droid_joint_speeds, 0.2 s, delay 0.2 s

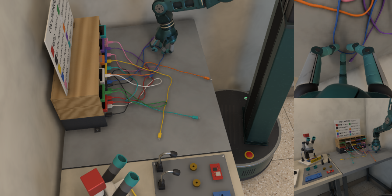R joints 3 6 70 10 -93 28, 404 -20 23, 29 -17 -94, 80 -50 34, 23, tips 0 -20 152, 17 10 152, -17 10 152. Torso joints 825. Base. Camera 245 1081 1058, 13 -61 -78, -99 -14 -6

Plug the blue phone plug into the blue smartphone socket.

[0.00, 0.00, 0.00, 0.00, 0.00, 0.00, 0.83, 0.000, -0.005, -0.001, 0.000, 0.000, 0.000, 0.000, 0.000, 0.000, 0.000, 0.000, 0.000, 0.00]
